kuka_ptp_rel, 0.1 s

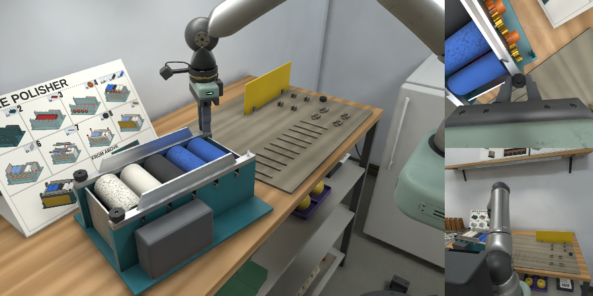R joints -12 48 26 78 -22 58 -13, 588 284 970, 0 0 -100, 82 -58 0, 25. Torso joints 574. Base. Camera 34 918 1408, 53 -67 -52, -79 -62 0

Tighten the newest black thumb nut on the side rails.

PTP_REL {A1 -1.65, A2 -0.16, A3 -2.67, A4 -0.55, A5 2.45, A6 0.28, A7 9.79}
GRIP(0.3)
